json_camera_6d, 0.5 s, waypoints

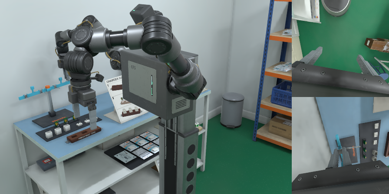R -543 -136 2098, 4 92 39, 73 24 -64, 13. L -214 80 1067, 2 93 38, 62 28 -73, 110. Base. Camera 1703, -2 -93 -38
{"right": {"position": [-0.543, -0.136, 2.098], "rotation": [0.683, -0.308, 0.663, 0.730, 0.235, -0.642], "gripper": 0.013}, "left": {"position": [-0.214, 0.080, 1.067], "rotation": [0.781, -0.249, 0.572, 0.624, 0.282, -0.729], "gripper": 0.110}, "base": [0.000, 0.000, 0.000]}

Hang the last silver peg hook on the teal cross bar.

{"right": {"position": [-0.543, -0.125, 2.103], "rotation": [0.684, -0.307, 0.662, 0.729, 0.235, -0.643], "gripper": 0.000}, "left": {"position": [-0.214, 0.080, 1.066], "rotation": [0.781, -0.249, 0.572, 0.624, 0.282, -0.729], "gripper": 0.110}, "base": [0.000, 0.000, 0.000]}
